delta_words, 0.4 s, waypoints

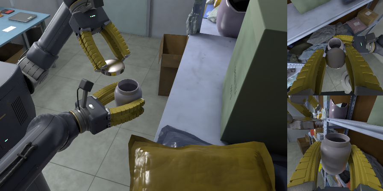R -21 438 502, 76 5 64, 64 0 -76, 74. L -71 346 538, 52 67 -52, -71 0 -71, 61. Camera 1888, 2 65 76, 100 -3 0

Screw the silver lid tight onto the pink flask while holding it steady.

R right 1 near 1 tipaway 0 close 19 L right 45 down 9 near 46 tipaway 4 tipleft 4 close 13
